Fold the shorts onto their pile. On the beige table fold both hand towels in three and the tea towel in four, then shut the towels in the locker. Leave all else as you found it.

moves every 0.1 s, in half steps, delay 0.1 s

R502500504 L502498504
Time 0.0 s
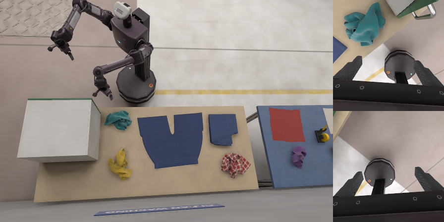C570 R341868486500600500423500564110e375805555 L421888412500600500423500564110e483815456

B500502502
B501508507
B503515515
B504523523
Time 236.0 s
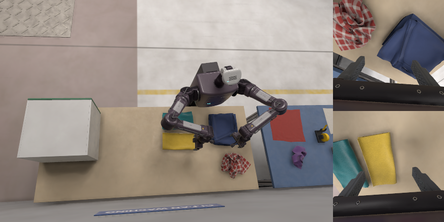C570 R605901320491600500494500400099e539810339 L690901327512599507448500585099e727805369

B502549522
B501542518
B501533514
B501523510
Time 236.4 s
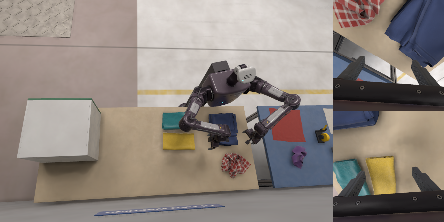C570 R633901323491600500500500400099e566810337 L717902334511599508443500582099e752805380

B501512506
hold
hold
hold
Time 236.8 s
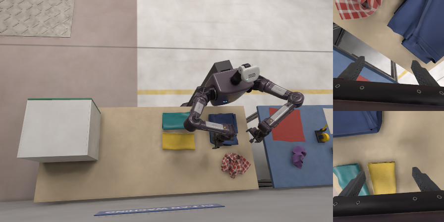C570 R638901323491600500502500400099e574811336 L722901336511599508442500581099e759805383

L502500504
hold
hold
hold
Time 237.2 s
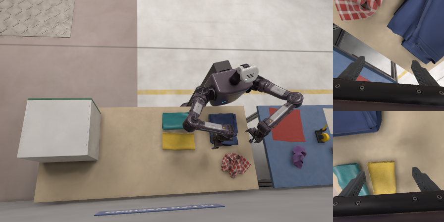C570 R637901323491600500502500400099e574810336 L722902336511599508442500581099e759805383

hold
hold
R516504480500500498500e526486496 L499502488498488500500e491496493
R536508460500500498503e549472491 L502504476496476502503e485492491
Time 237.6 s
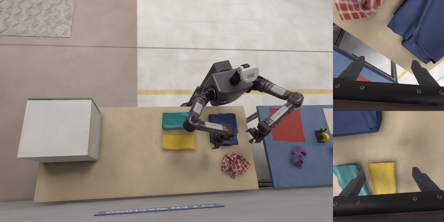C570 R638901323491600500502500400099e575810336 L722902336511599508441500581099e760805383

R543508450500500498500e555482487 L507504469496472502500e487500489
R545508450500500496505e549500483 L507506469496470502505e495508488
R544508452e546508482 L503506470494470505500
R540508452500500496506e546512482 L501504470494472503506
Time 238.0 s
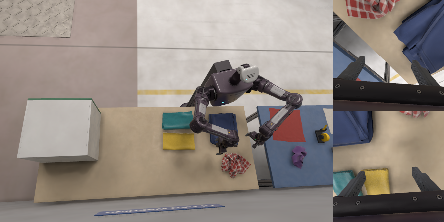C570 R648904311494600500502500400101e585807334 L723903329508599507425501566099e757805381

R540508454500502496500e547512484 L501504472494472503500
R542506452498502496500e551510485 L501504472494472503500
R542508452498500496500e553512487 L501504472496472502500
R542508452500500496504 L501504470496472502504
